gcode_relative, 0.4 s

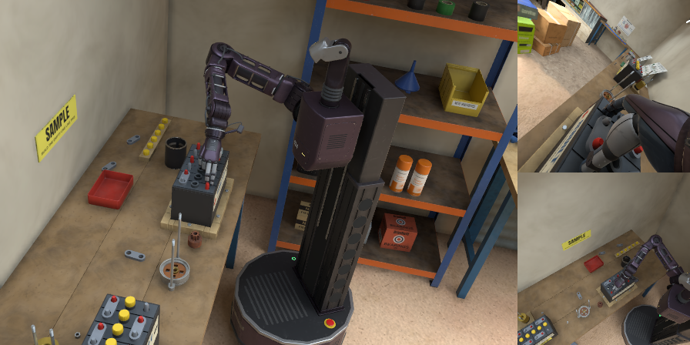R 428 4 958, 0 0 -100, 48 88 0, 76, tips 12 -5 105, 20 84 106, 5 83 105, -8 35 52, -18 33 47. Base. Camera 902 1306 2011, -35 -72 -59, -93 35 13

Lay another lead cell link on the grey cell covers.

G91 G1 X0.2 Y-0.6 Z26.4 A0.0 B0.0 C-0.2 S75.1
M100 (thumb) 0.4 2.7 0.2
M100 (index) 0.1 -3.7 0.1
M100 (middle) -0.1 -3.9 0.0
M100 (ring) 0.0 -0.2 1.2
M100 (little) -0.1 -0.4 1.2
